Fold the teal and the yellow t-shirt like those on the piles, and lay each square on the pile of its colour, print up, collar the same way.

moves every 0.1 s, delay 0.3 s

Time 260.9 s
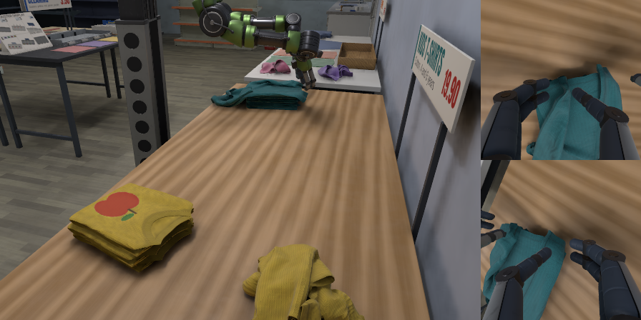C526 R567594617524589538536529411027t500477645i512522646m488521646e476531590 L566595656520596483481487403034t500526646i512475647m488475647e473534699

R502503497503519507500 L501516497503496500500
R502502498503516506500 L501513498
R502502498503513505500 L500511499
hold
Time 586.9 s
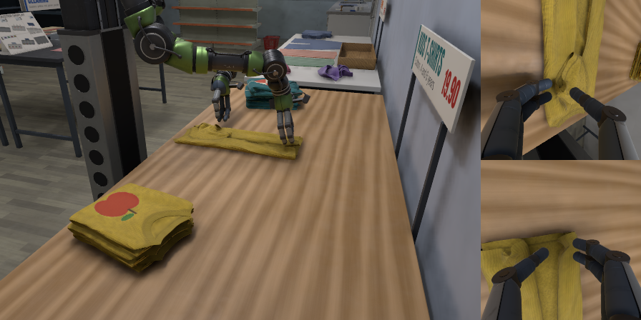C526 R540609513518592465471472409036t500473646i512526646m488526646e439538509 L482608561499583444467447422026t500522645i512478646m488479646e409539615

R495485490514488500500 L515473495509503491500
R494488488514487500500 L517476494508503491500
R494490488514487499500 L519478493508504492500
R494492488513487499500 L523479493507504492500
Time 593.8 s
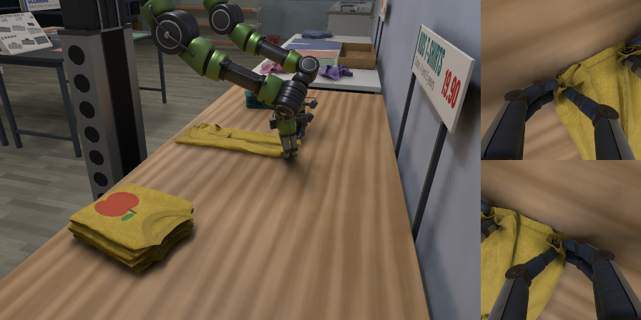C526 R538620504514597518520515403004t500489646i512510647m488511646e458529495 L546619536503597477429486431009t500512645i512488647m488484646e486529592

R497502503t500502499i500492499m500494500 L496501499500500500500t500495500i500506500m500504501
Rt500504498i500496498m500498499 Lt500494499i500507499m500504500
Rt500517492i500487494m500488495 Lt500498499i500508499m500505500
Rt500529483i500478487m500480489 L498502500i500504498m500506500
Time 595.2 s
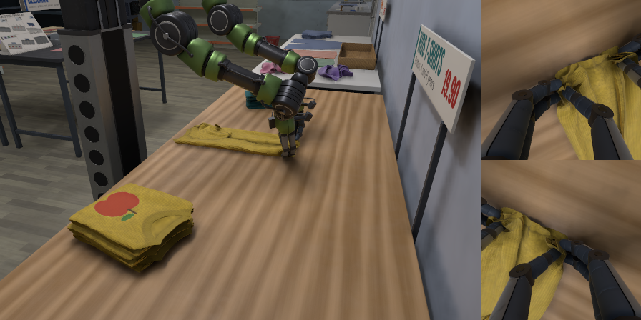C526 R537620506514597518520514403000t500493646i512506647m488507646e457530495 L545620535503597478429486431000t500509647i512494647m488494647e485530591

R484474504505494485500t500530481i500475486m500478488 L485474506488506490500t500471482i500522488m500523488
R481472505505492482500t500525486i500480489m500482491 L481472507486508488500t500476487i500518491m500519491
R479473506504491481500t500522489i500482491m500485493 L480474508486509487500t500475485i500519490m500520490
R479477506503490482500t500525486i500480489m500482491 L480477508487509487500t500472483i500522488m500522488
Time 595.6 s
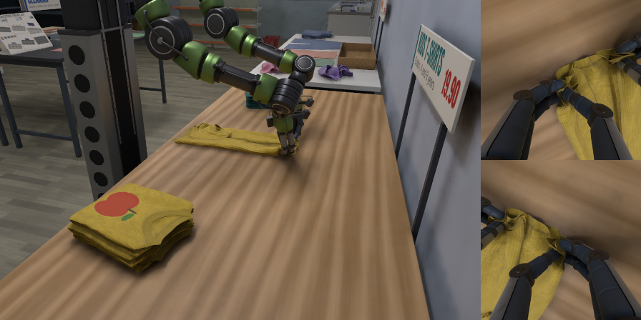C526 R536616507521596521524515404000t500493646i512506647m488507646e447535497 L544616535506595471427485434000t500508646i512496646m488495647e476535596

R478480506502489482500t500528484i500477488m500480490 L479480508488510486500t500469480i500524486m500525486
R478483507501489482500t500527484i500478488 L478482508489510485500t500470480m500524486
R476484507500489482500t500522488i500482491m500485493 L477484508490511485500t500475486i500519490m500520490
R475485507499489482500t500518491i500485493m500487495 L476485508491511485500t500480490i500514493m500515493
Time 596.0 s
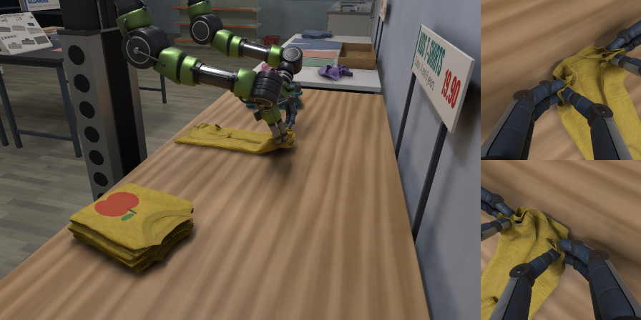C526 R529608508538588528537513408000t500493646i512506647m488507646e432540499 L537608538516588456419487443000t500508646i512496647m488494647e462541603

R474486508497489483500 L475487508492512484500t500482491i500513494m500513494
R474488508496488483500 L474488509494512484500
R474490509495488484500m500487494 L474490509495512483500
R474492508493488484500 L474491510497512483500
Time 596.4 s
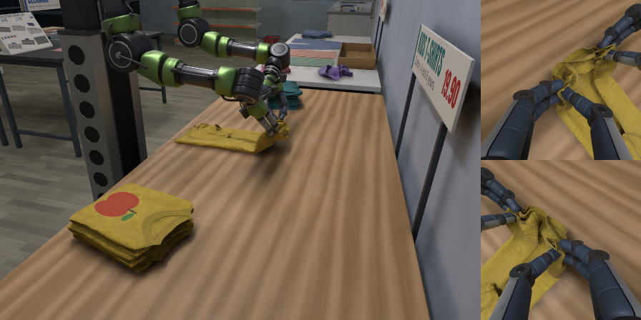C526 R522602511551579533550504413000t500493646i512506648m488507647e420543502 L530602540525579444411496455000t500508646i512495647m488494647e451543608

R473492509492488485500 L473493509498512483500
R473493508491488485500 L473493509499512483500
R472494509491488486500 L473494509500512483500
R473495509490488486500 L473494509501512483500
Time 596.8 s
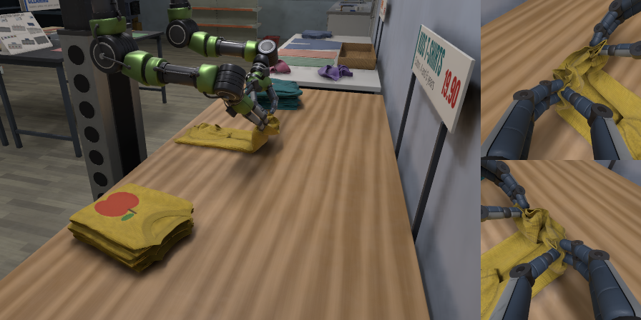C526 R514599513560571536560489421000t500493646i512506648m488507647e408544506 L522599542531571436406511467000t500508646i512495647m488494647e439544612

R473495509489488486500 L473495509501512483500
R473495509488488487500 L473496509502512483500
R472496509488488488500 L472496509503512483500
R472497509487488489500 L472497509504512483500
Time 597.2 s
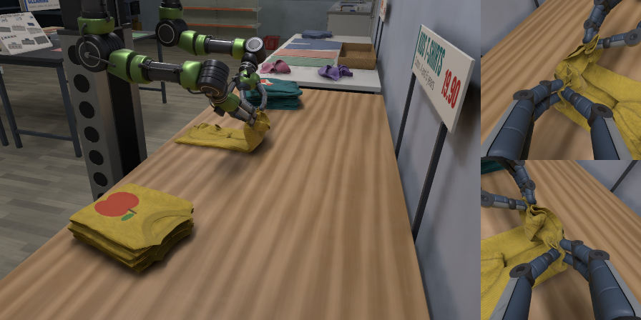C526 R506597516566565538567471432000t500493646i512507648m488507647e397543509 L514597545535564432407530480000t500508646i512495647m488494647e429543615

R471498509486488489500 L471497509505512483500
R470499509486488490500 L471499509507512484500
R470500509485488492500 L470500509508512485500
R470501510485487493500 L470501509509512486500
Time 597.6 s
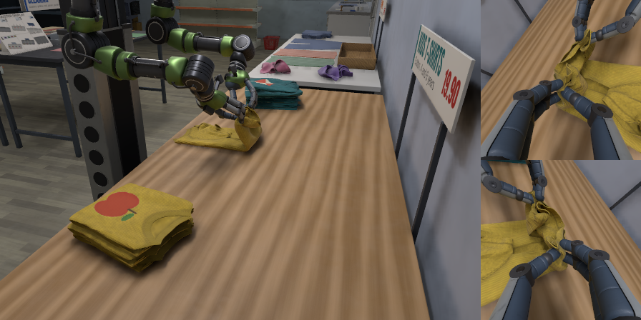C526 R497596519570561538570453447000t500493646i512507648m488507647e387541512 L505596548537560429412548494000t500508646i512495647m488494647e419541620

R471502510484487495500 L470502510510513486500
R471503510483487495500 L471503509511513487500
R470504510483488496500 L471505509512512488500
R470505510483488497500 L471506509512512488500
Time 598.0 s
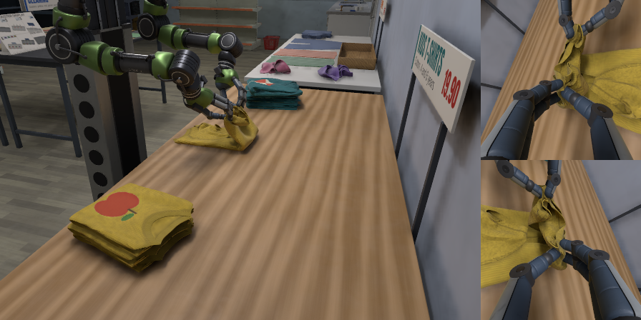C526 R487596522570560538571439466000t500493646i512506648m488507647e376538512 L495596551538560429422562510000t500508646i512495647m488494647e410538626

R470506510484488498500 L471506509512512489500
R470507510483487499500 L470507510513513489500
R470508510483487499500 L470507509513513490500
R470510510483487500500 L469510510514513491500
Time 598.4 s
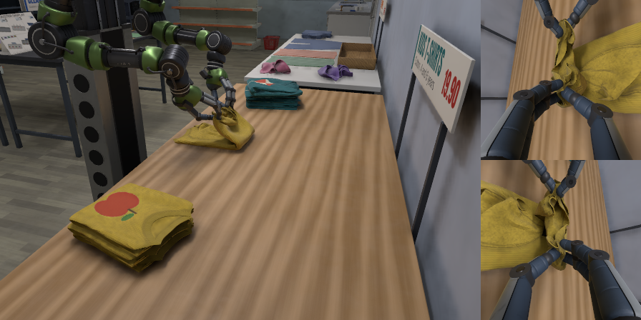C526 R477597525568564536571431488000t500493646i512506648m488507647e367534507 L486597554537564432434569529000t500508646i512495647m488494647e406535635

R471512510484487501500 L470512509514513492500
R471515510484487503500 L471515509515513493500
R471518510484488504500 L472518508516513494500
R471524510484488506500 L472523509517512496500
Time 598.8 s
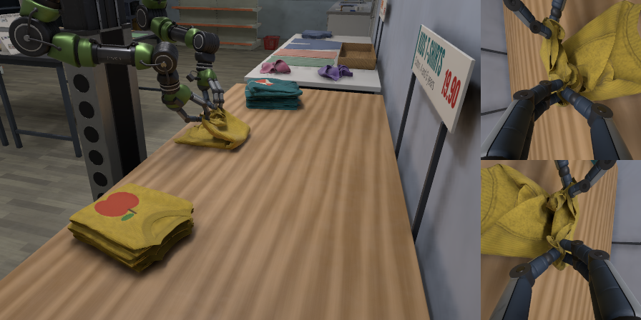C526 R467600528563570533571431512000t500493646i512506648m488507647e361531496 L476600557535570437447570549000t500508646i512495647m488494647e409532647

R472528509485489507500 L472528508517511497500
R477528508488491507500 L476528507514509499500
R483525506491494506500 L483525504511506500500
R490517504495496504500 L490517503
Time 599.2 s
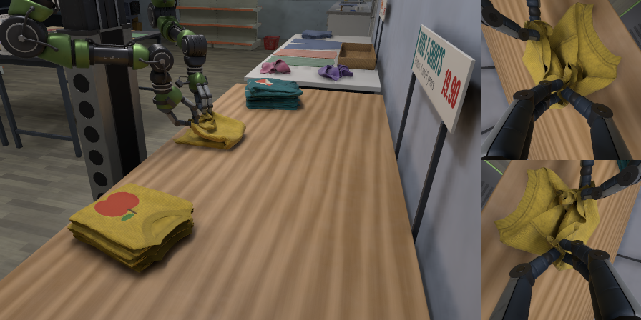C526 R458607531556578528571438534000t500493646i512506648m488507647e366531482 L466607560531578446460562567000t500508646i512495647m488494647e421532653

R495509502498498503500 L495509502503502501500
L497503501501501501500
hold
hold
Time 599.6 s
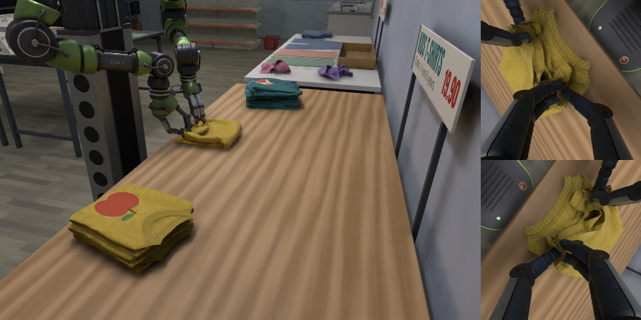C526 R452615533549584523571446545000t500493646i512506648m488507647e372533479 L461614561528584454465554577000t500508646i512495647m488494647e427534653

hold
hold
hold
R501500500 L501500499
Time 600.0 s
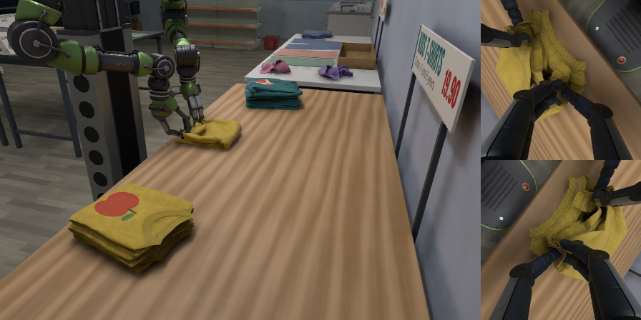C526 R452615533548585523572447545000t500493646i512506648m488507647e372533479 L460615561527584454465553577000t500508646i512495647m488494647e427534652

hold
L501501499
hold
hold
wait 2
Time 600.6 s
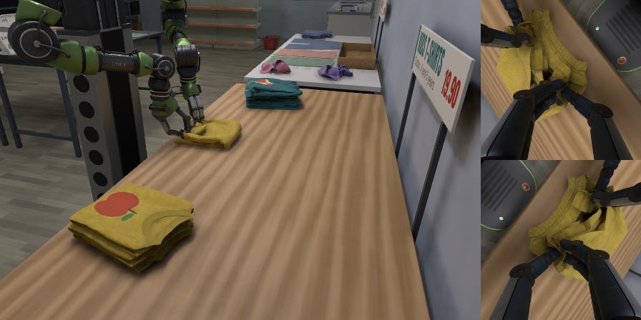C526 R452615533548585523572447545000t500493646i512506648m488507647e372533479 L461615561527584454465553577000t500508646i512495647m488494647e427534652

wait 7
Rt500517491i500486493m500488494 Lt500483492i500512494m500513494
Rt500507495i500496496m500497497 Lt500494496i500502497m500503497
Rt500490499i500511499m500511500 Lt500510499i500488499m500488499
Rt500481500i500519499m500518500 Lt500519500i500480500m500481500
Rt500479501i500519500m500519501 Lt500520500i500479500m500480500
Rt500487500i500512500m500512500 Lt500512500i500488500m500488500
Rt500496500i500505500m500504500 Lt500504500m500496500
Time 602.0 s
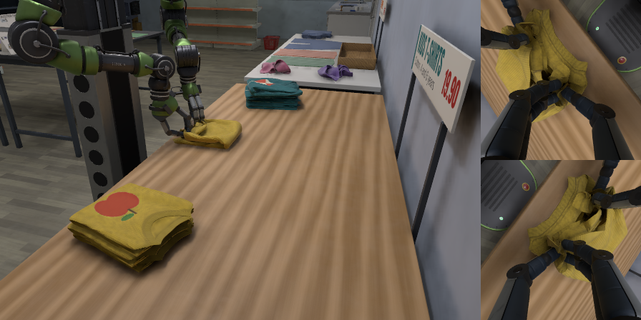C526 R452615533548585523572447545013t500485645i512515646m488515646e372533479 L461615561527584454465553577014t500516645i512486646m488485646e427534652

Ri500501500
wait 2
R499500500
R498500498 L499500502
R496500497 L498500505
R494500496 L497500507
R493500495 L497499508
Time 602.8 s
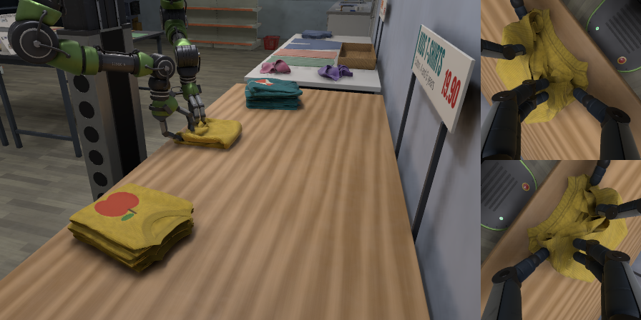C526 R452615533548585523572447545036t500473645i512526646m488526646e372533479 L461615561527584454465553577036t500528645i512474646m488474647e427534652

R492500494 L497499509
R492500494 L497500510
R492500494 L497500510
R492500493 L497500510
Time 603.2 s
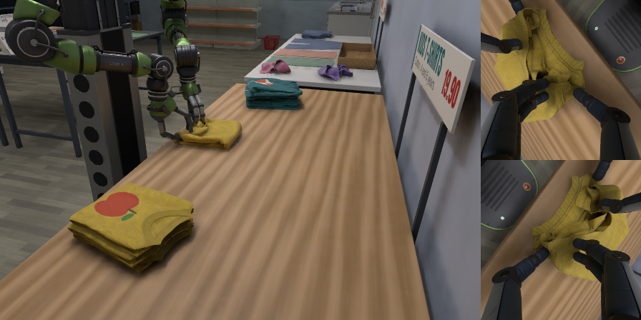C526 R450615531548585523572447545036t500473645i512526646m488526646e370531478 L460615563527584454465553577036t500527645i512474646m488474647e426533654

R492499493499499501500 L498500510501501500500
R493499493 L498500510502501501500
R494500494499499502500 L499500509502501502500
R496499494499499503500 L500498507503501502500
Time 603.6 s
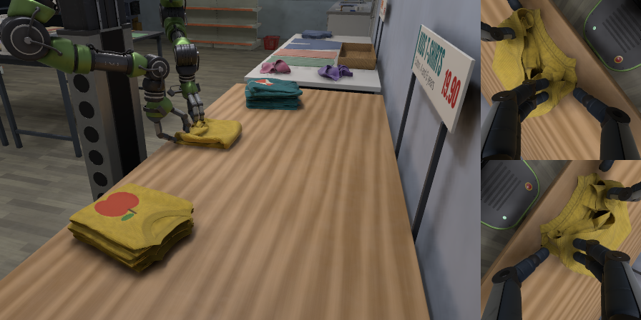C526 R448615529548585523572447545036t500473645i512526646m488526646e367530477 L459615566527584454465553577036t500528645i512474646m488474647e425531657

R499495494498499505500 L501495505504501502500
R501490495497498506500 L503490503506502503500
R503485496496498507500 L505486501507502504500
R505483497496498508500 L506483499508502505500
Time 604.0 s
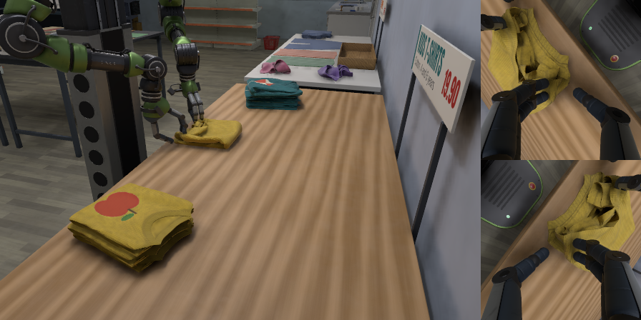C526 R446615527545586523572449547036t500473645i512526646m488526646e366529478 L458615569525586456465551579036t500528645i512474646m488474647e423531657

R508483500496498508500 L507483496508503505500
R511485502496497508500 L507485493508503504500
R510489503496497507500 L507488492507503503500
R509491503497498505500 L506491493505502502500
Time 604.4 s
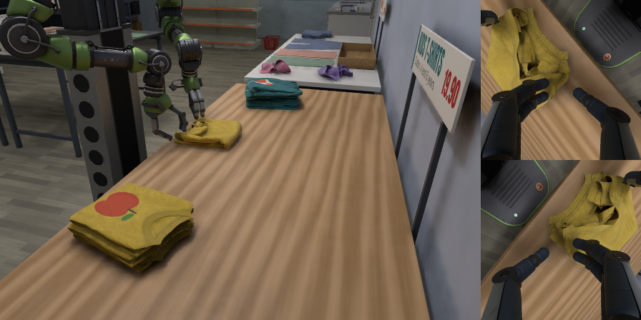C526 R446610526538590520575457550036t500473645i512526646m488526646e367531483 L460611570520590462465543583036t500528645i512474646m488474647e421533652

hold
hold
hold
hold
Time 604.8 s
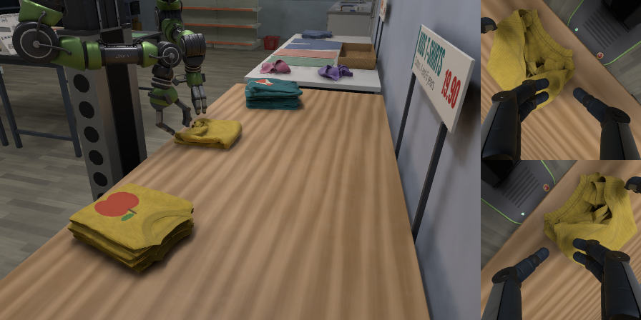C526 R450607527531594518576465554036t500473645i512526646m488526646e371534486 L462607568516593468466535587036t500528645i512474646m488474647e423535647

hold
R501501500e501497501 L500501499e501497499
Re502493501 Le501493498
Re503488501 Le501488497
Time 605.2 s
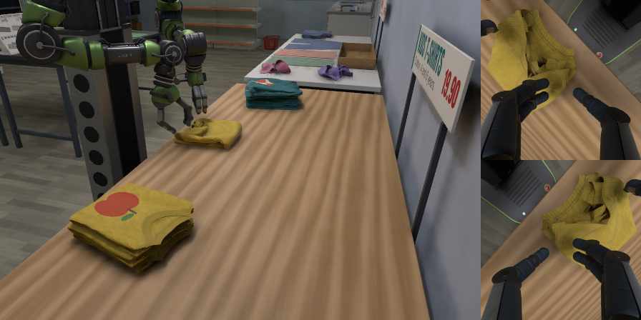C526 R450606527530594517577465554036t500473645i512526646m488526646e372535486 L462606568515594468466535587036t500528645i512474646m488474647e423536647

Re503484501 Le501484497
R499501500e504481502 Le502481496
Re504479502 Le502478496
Re505477502 Le502477495
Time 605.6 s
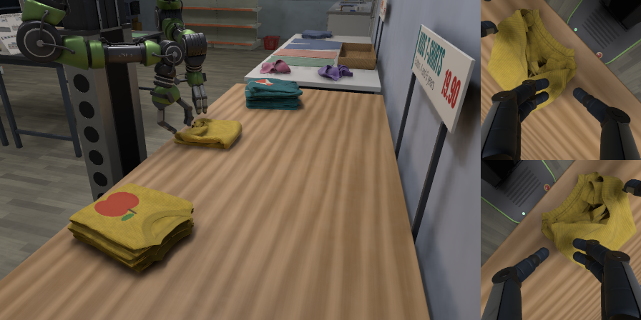C526 R450607527530594517577465554036t500473645i512526646m488526646e372532487 L462607567515594469466535587036t500528645i512474646m488474647e423533646

Re505478503 Le502477495
R500499500e505479503 Le502479495
Re505482502 Le502482495
Re504486502 L500499501e502486496
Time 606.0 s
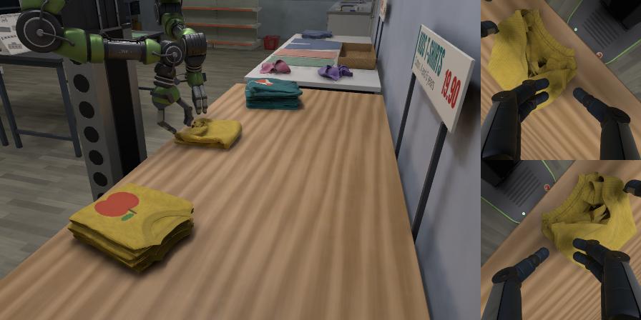C526 R450607527530594517577465554036t500473645i512526646m488526646e374524487 L462607567515594468466535587036t500528645i512474646m488474647e424525644

Le501490497
hold
hold
hold
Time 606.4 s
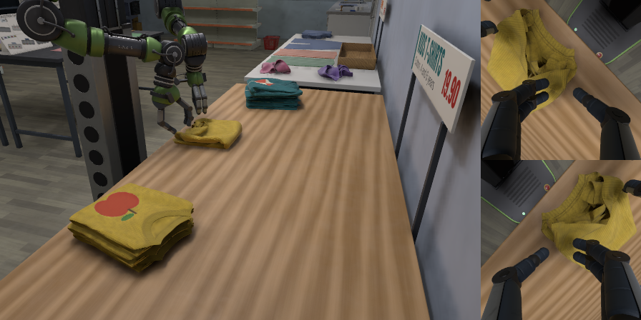C526 R450607527530594517577465554036t500473645i512526646m488526646e375519488 L462607567515594469466535587036t500528645i512474646m488474647e425520643

L500499498500498502500t500502500i500498500m500498500
L501498495500496505500t500505500i500495500m500495500
L502497492499492508500
L503496490499489511500
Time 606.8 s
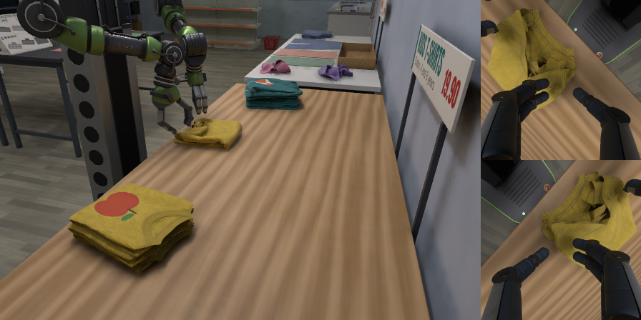C526 R450607527530594517577465554036t500473645i512526646m488526646e375519488 L462607567515594469466535587037t500528645i512474646m488474647e425520643

L503496489499487513500t500501500
L504496488499487514500
L504497488499487514500
L504497488499487514500
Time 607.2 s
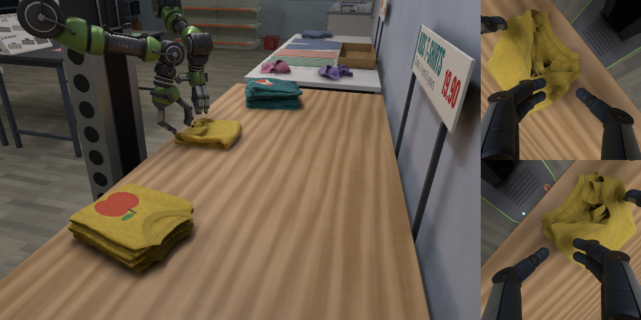C526 R450607527530594517577465554036t500473645i512526646m488526646e375519488 L463606564508595469453531583046t500532645i512469646m488469647e424521637

L504498488499487514500
L505498487498487514500
L506499487498487513500
L507499486499487513500
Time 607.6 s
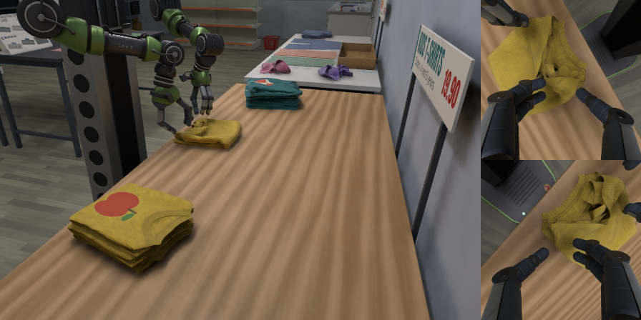C526 R450607527530594517577465554036t500473645i512526646m488526646e375519488 L464605561498595468437523574046t500532645i512469646m488469647e425523630

L510500485499487513500
L512502483500487514500
L515505481500487513500
L516509479501488511500
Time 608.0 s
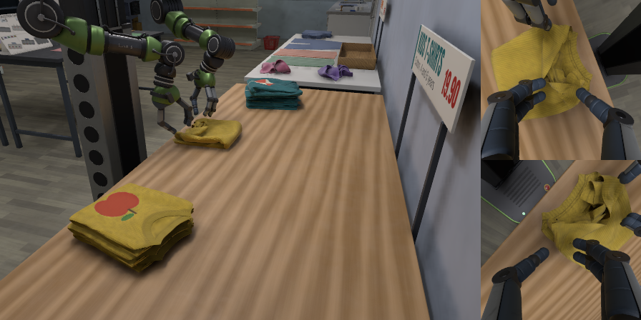C526 R450607527530594517577465554036t500473645i512526646m488526646e375519488 L466605556489593466424514563046t500532645i512469646m488469647e428525623

L512517482501491508500
L506523487
L500524494
L495519498
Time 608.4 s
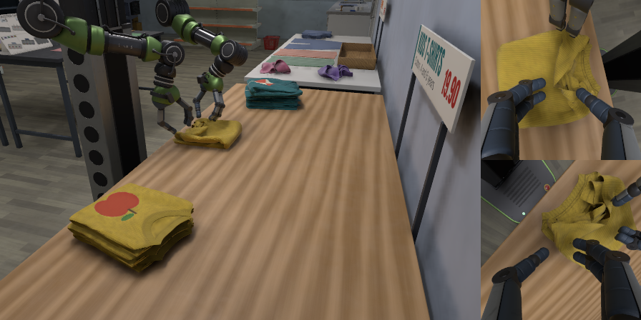C526 R450607527530594517577465554036t500473645i512526646m488526646e375519488 L471607549481591464415503552046t500532645i512469646m488469647e436526615

L493512501
L491506503
L487502505
L483501506
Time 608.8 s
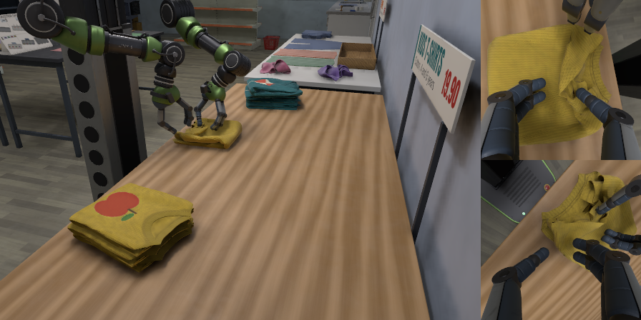C526 R450607527530594517577465554036t500473645i512526646m488526646e375519488 L470614548480591464414501551046t500532645i512469646m488469647e439526612

L481499506
L480497506
L480495505
L480494505
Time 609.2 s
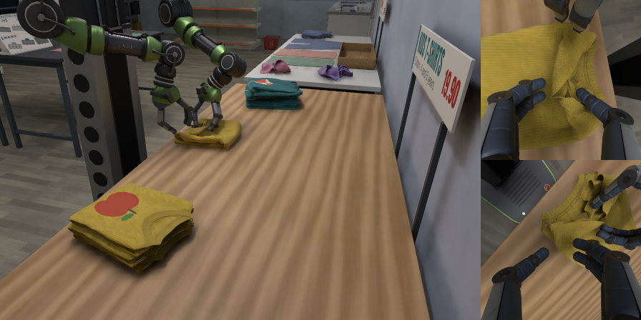C526 R450607527530594517577465554036t500473645i512526646m488526646e375519488 L466615549480591464414502551046t500532645i512469646m488469647e436526615

L480494505
L480495505
L480497505
L480499505
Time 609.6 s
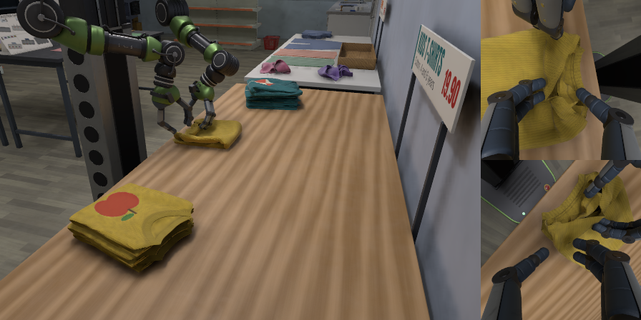C526 R450607527530594517577465554036t500473645i512526646m488526646e375519488 L459613551480591464414502551046t500532645i512469646m488469647e432526619

L480501505
L479503505
L480504505
L481505506
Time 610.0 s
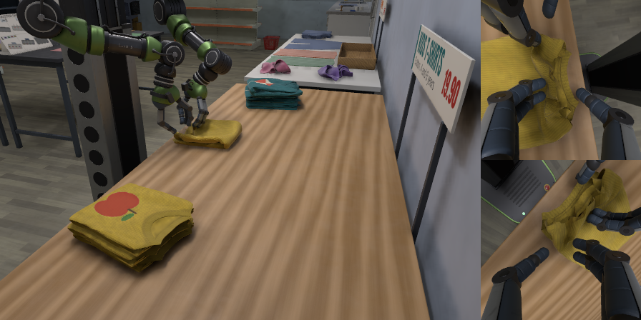C526 R450607527530594517577465554036t500473645i512526646m488526646e375519488 L453613552480591464414502551046t500532645i512469646m488469647e430525624

L484504506
L487503504
L492502503
hold
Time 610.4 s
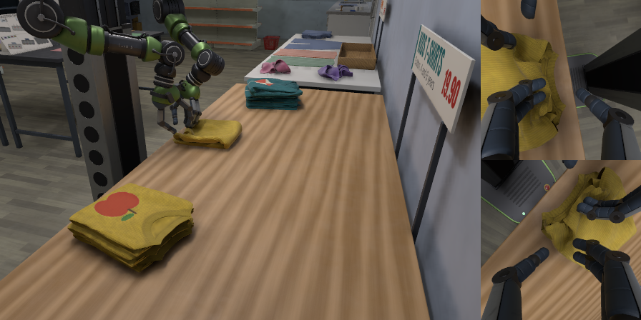C526 R450607527530594517577465554036t500473645i512526646m488526646e375519488 L447614554481591464414502551046t500532645i512469646m488469647e428524628

hold
L499500500
hold
hold
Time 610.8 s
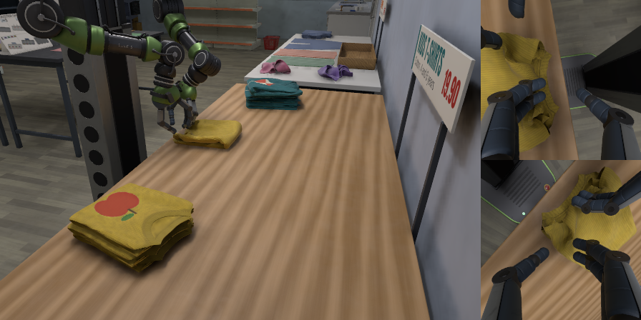C526 R450607527530594517577465554036t500473645i512526646m488526646e375519488 L444615554480591464414502551046t500532645i512469646m488469647e428524629

Rt500492500i500508500m500508500 L499496502500502499500t500503500i500497500m500497500
L500492504500504497500
R499500500 L501487507499507493500
L502484508499510491500
R499501500 L504484510500511489500
R500501501 L508486509500512489500
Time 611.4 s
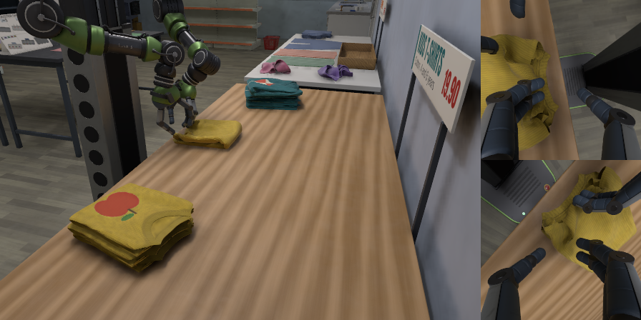C526 R450607527530594517577465554050t500466645i512533646m488533646e375519488 L445613555482592464416504554051t500535645i512467646m488467647e427524631

R500501501500500501500 L511489509500512489500
R501501501501499502500 L513491508500513489500
R501501501501499503500 L514494507501513489500
R501502501501500503500 L515496507502513489500
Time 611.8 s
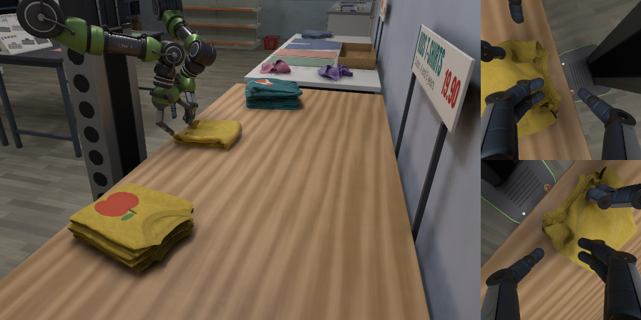C526 R450607527530594517577465554051t500465645i512534646m488534646e376519488 L447608558488593466425514564051t500535645i512466646m488467647e426522635

R501502502501500504500 L516498507502513489500
R501503502501500504500 L516500507501513489500
R501504502502500504500 L517503506501513489500
R500506502502500504500 L517506506501512489500
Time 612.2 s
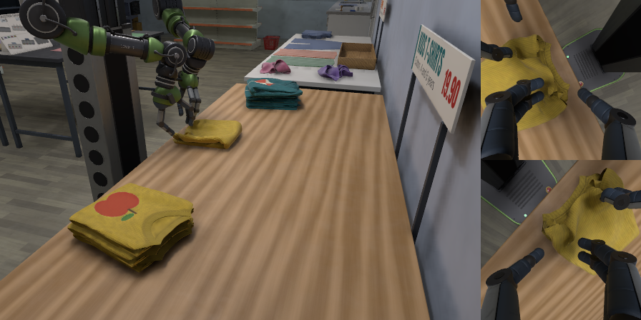C526 R450608527527595519577467554051t500465645i512534646m488534646e377520490 L452606561495595468437522575051t500535645i512466646m488467647e426522636

R500510502 L516511505502512489500
R501513503 L514516504502512490500
R501514503 L510518503502510492500
R501512502 L507516501501507494500
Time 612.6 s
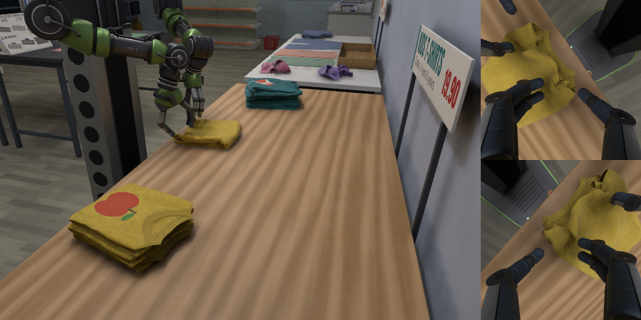C526 R450609528523595521579470554051t500465645i512534646m488534646e378521492 L458608563502595470452527583051t500535645i512466646m488467647e426522636

R500508501 L503511501501504496500
L501505500
L500502500500501499500
hold
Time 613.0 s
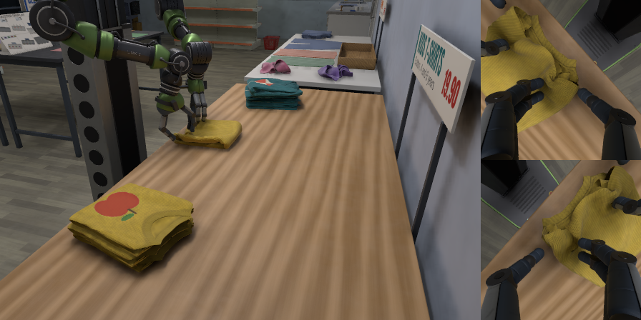C526 R451614528522595521579470554051t500465645i512534646m488534646e380521493 L461614564507595471462529588051t500535645i512466646m488467647e428522635

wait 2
R500504500 L500504500
R500509500 L500508500
R500513500 L500512500
R499513500 L499513501
